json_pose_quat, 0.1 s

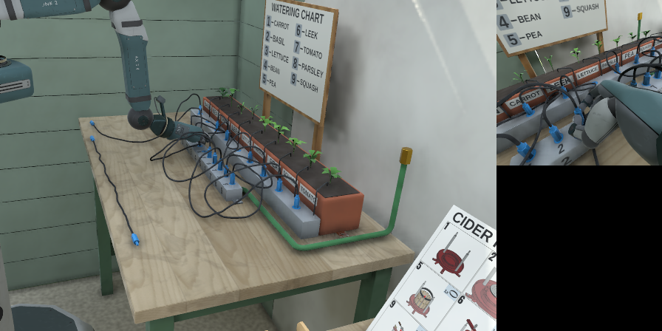R 574 -321 876, 81 10 -57, 12 -99 0, 2, tips 18 35 106, 18 59 108, 7 45 63. Base. Camera -662 -1162 1427, 81 43 -39, 49 -87 6
{"arm": {"position": [0.574, -0.321, 0.876], "rotation": [0.029, -0.885, -0.054, -0.462], "gripper": 0.002, "thumb": [0.018, 0.035, 0.106], "index": [0.018, 0.059, 0.108], "middle": [0.007, 0.045, 0.063]}, "base": [0.000, 0.000, 0.000]}

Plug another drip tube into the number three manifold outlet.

{"arm": {"position": [0.572, -0.318, 0.866], "rotation": [0.031, -0.886, -0.053, -0.461], "gripper": 0.000, "thumb": [0.021, 0.057, 0.093], "index": [0.023, 0.040, 0.094]}}
